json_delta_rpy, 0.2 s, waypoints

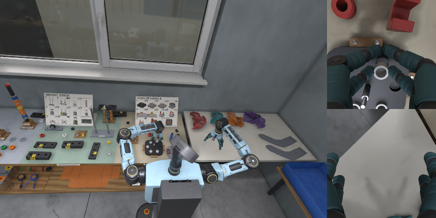R 378 -382 207, -1 0 -100, 65 76 -1, 112, tips 19 -66 131, 19 66 131, -19 66 131, -19 -66 131. L 543 52 54, 24 0 -97, 0 -100 0, 0, tips 19 9 128, 19 -7 127, -19 -18 131, -19 17 131. Base. Camera -457 186 1236, 76 -12 -64, -7 -99 10

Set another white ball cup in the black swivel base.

{"right": {"position": {"x": 0.0, "y": -0.2, "z": -0.1}, "thumb": {"thumb_x": 0.0, "thumb_y": 0.1, "thumb_z": 0.0}, "index": {"index_x": 0.0, "index_y": -0.1, "index_z": 0.0}, "middle": {"middle_x": 0.0, "middle_y": -0.1, "middle_z": 0.0}, "ring": {"ring_x": 0.0, "ring_y": 0.1, "ring_z": 0.1}}, "left": {"position": {"x": 0.2, "y": -0.4, "z": -2.1}, "rotation": {"roll": -0.1, "pitch": 0.0, "yaw": 0.0}, "thumb": {"thumb_x": 0.0, "thumb_y": -0.2, "thumb_z": -0.1}, "index": {"index_x": 0.0, "index_y": 0.4, "index_z": -0.2}, "middle": {"middle_x": 0.0, "middle_y": 11.7, "middle_z": -4.4}, "ring": {"ring_x": 0.0, "ring_y": -12.1, "ring_z": -4.7}}, "base": {"forward": 0.0, "left": -0.1, "turn_left": 0.0}}
